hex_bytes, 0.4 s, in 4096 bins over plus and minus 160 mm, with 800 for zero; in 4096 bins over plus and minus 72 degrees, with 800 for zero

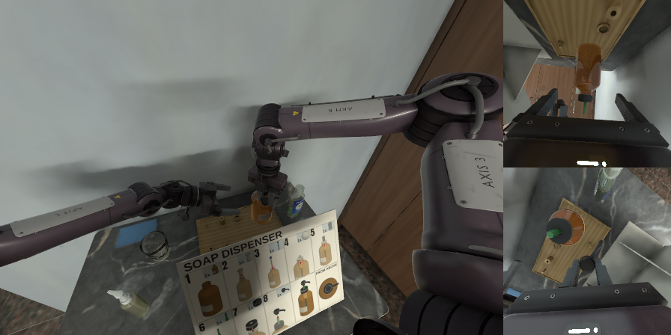R 47 441 382, 0 100 0, 83 0 -56, 28. L -72 480 415, 82 47 32, -36 0 93, 110. Base. Camera 651, 0 62 78, 100 0 0

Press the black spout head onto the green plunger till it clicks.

A5B63F545800800800D058028017FC800800800000800800800
